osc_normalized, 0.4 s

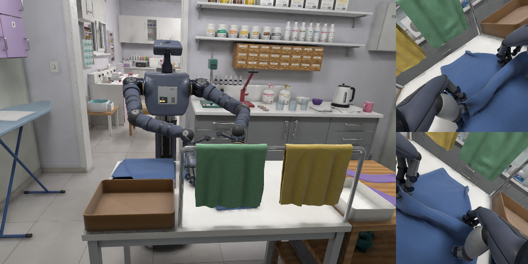R 648 116 18, 3 13 -99, 100 1 3, 57, tips 15 13 125, 21 83 126, 4 86 125, -13 84 122, -26 83 111. L 654 285 40, 0 -14 -99, -99 13 -2, 1, tips 17 -35 124, 22 -50 126, 4 -52 124, -12 -47 122, -28 -49 110. Base. Camera 1727 -94 614, -93 18 -31, 17 98 4

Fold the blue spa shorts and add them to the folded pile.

[-0.003, 0.000, -0.005, 0.000, 0.000, 0.000, 1.00, 0.006, 0.123, -0.039, 0.000, -0.109, -0.025, 0.001, -0.103, -0.011, 0.000, -0.083, 0.000, -0.003, -0.086, -0.003, 0.000, 0.000, 0.000, 0.000, 0.000, 0.000, 0.99, 0.000, 0.000, 0.000, 0.000, 0.000, 0.000, 0.000, 0.000, 0.000, 0.000, 0.000, 0.000, 0.000, 0.000, 0.000, 0.000, 0.000, 0.000]
